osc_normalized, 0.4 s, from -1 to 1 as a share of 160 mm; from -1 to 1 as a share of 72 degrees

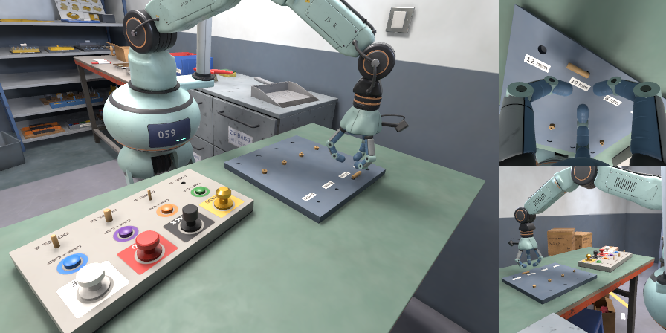R 567 287 57, 0 -1 -100, 14 -99 1, 33, tips 0 -24 132, 21 12 132, -22 12 132. Base. Camera 922 -316 383, -70 53 -47, 59 81 4

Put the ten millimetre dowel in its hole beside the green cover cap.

[0.037, 0.165, -0.111, 0.000, 0.000, 0.000, 0.54, 0.000, 0.000, 0.000, 0.000, 0.000, 0.000, 0.000, 0.000, 0.000, 0.000, 0.000, 0.000]
